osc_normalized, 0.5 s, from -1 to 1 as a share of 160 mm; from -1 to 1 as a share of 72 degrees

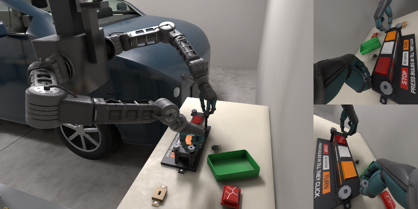R 601 -169 963, 1 0 -100, 72 69 1, 18, tips 16 28 124, 24 62 126, 6 61 125, -10 43 56. L 599 131 966, 0 0 -100, -74 68 0, 18, tips 15 -30 124, 24 -63 126, 6 -64 125, -10 -43 56. Base. Camera 769 -866 1517, -36 82 -45, 93 37 -6

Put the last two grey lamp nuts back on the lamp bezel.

[-0.005, 0.003, 0.001, 0.007, 0.002, -0.511, 0.93, 0.000, 0.000, 0.000, 0.000, 0.000, 0.000, 0.000, 0.000, 0.000, 0.000, 0.000, 0.000, 0.002, -0.006, 0.004, -0.003, 0.002, -0.515, 0.93, 0.000, 0.000, 0.000, 0.000, 0.000, 0.000, 0.000, 0.000, 0.000, 0.000, 0.000, 0.000, 0.000, 0.000, 0.000]
